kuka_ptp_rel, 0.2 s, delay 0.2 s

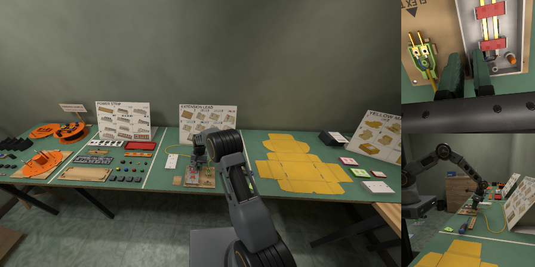R joints -15 53 82 8 63 16, 512 144 41, -33 4 -94, 11 99 1, 15. Torso joints 509. Base. Camera 21 161 746, 76 -4 -65, -6 -100 0

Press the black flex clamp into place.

PTP_REL {A1 0.17, A2 -1.49, A3 0.41, A4 -0.12, A5 0.98, A6 0.01}
GRIP(15.9)
